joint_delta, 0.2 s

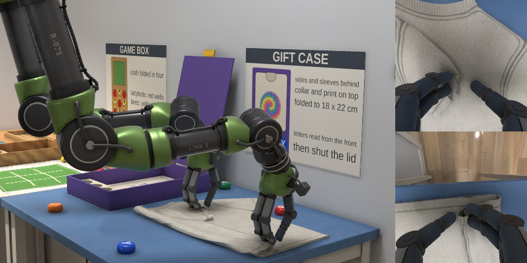R joints 4 8 89 14 -65 155, 564 -236 32, -8 -2 -100, -95 -31 8, 15, tips 0 -16 145, 12 16 146, -12 17 146. L joints -24 6 90 -27 -71 -132, 524 73 28, -6 -1 -100, 93 37 -6, 27, tips 0 22 145, 12 -21 146, -12 -21 147. Torso joints 681. Base. Camera -57 -1355 454, 37 92 -16, 93 -37 0

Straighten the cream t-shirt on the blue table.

R495519473509531498501t500499500i500500500m500501500 L519527465498522495500t500500500i500500501m500500501 B500500500
